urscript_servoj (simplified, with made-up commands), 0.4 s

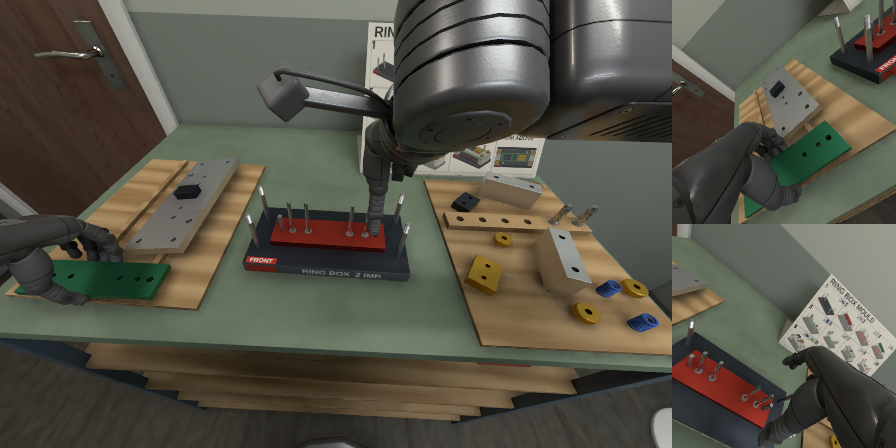R joints 141 33 -92 119 81 -93 93, 488 -84 120, 9 -1 -100, 99 -14 9, 96, tips 16 -11 123, 23 102 126, 6 104 126, -10 40 66, -21 39 59. L joints 126 88 -89 134 82 -75 39, 434 318 28, 0 -1 -100, -99 14 0, 49, tips 16 -15 125, 21 -78 125, 4 -78 125, -13 -78 121, -28 -74 109. Torso joints 112. Base. Head -4 30. Camera 226 -6 337, 68 -7 -73, -7 -100 2
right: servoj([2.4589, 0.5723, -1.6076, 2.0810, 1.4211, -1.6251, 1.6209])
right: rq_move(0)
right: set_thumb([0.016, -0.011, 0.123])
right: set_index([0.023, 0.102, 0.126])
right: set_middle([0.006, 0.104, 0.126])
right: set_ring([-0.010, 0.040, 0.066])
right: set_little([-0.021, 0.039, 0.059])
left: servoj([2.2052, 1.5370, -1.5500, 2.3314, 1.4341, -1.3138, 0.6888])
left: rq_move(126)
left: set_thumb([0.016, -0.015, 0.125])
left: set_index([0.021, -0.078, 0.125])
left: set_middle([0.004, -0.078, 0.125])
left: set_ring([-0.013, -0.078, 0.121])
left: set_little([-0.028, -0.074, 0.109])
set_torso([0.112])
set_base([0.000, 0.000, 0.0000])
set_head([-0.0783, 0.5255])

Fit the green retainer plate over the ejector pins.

right: servoj([2.4747, 0.6046, -1.5923, 2.0862, 1.4416, -1.6360, 1.5918])
right: rq_move(29)
right: set_thumb([0.015, -0.001, 0.124])
right: set_index([0.023, 0.095, 0.125])
right: set_middle([0.007, 0.096, 0.125])
left: servoj([2.2115, 1.5335, -1.5420, 2.3287, 1.4436, -1.3239, 0.6881])
left: rq_move(165)
left: set_thumb([0.015, -0.037, 0.120])
left: set_index([0.021, -0.065, 0.123])
left: set_middle([0.004, -0.072, 0.124])
left: set_ring([-0.012, -0.075, 0.122])
set_base([0.000, 0.000, 0.0003])
set_head([-0.0764, 0.5252])
